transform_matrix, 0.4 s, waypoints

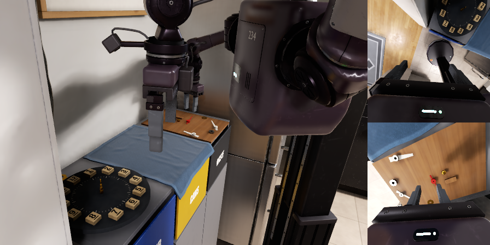R 144 -600 92, 0 1 -100, 63 -78 -1, 40. L 328 158 342, 0 0 -100, -28 -96 0, 110. Base. Camera 365 605 553, -14 -90 -40, -99 14 5
right matrix: 0.776 0.631 -0.001 0.144 0.631 -0.776 0.006 -0.600 0.002 -0.005 -1.000 0.092; gripper: 0.040
left matrix: 0.959 -0.283 0.001 0.328 -0.283 -0.959 -0.001 0.158 0.001 0.000 -1.000 0.342; gripper: 0.110
base: 0.000 0.000 0.000

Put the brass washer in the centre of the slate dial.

right matrix: 0.804 0.595 -0.001 0.058 0.595 -0.804 0.000 -0.665 -0.001 -0.001 -1.000 0.071
left matrix: 0.959 -0.283 0.001 0.328 -0.283 -0.959 -0.001 0.158 0.002 0.001 -1.000 0.342
